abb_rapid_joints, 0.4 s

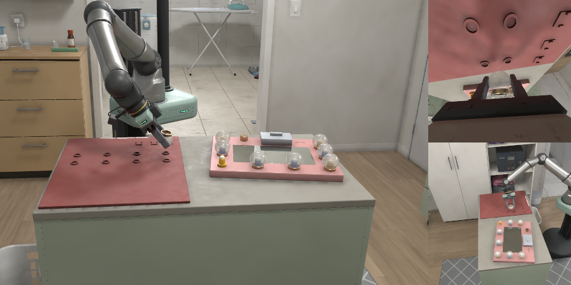R joints 64 53 42 81 3 63 -93, 561 -258 66, 21 55 -81, -86 49 11, 46. Torso joints 502. Base. Camera 1679 -989 563, -72 60 -35, 63 78 3
MoveAbsJ [64.0,52.8,42.1,81.4,3.1,62.6,-92.8], vmax, fine, tool0;
g_MoveTo 46.1;
Set_torso [502.1];
Set_base [0.0,0.0,0.0];

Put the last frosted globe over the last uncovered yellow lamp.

MoveAbsJ [45.2,41.2,30.9,87.7,-10.9,70.0,-72.0], vmax, fine, tool0;
g_MoveTo 32.9;
Set_base [-0.1,0.0,0.0];
